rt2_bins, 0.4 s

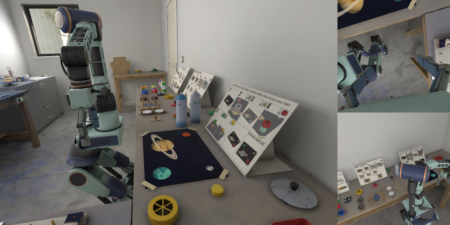R 39 -351 968, 0 0 -100, 0 -100 0, 138. Base. Camera 232 -966 1256, 15 93 -34, 98 -17 -3

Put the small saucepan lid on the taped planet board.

0 128 128 128 128 128 128 0 125 95 128
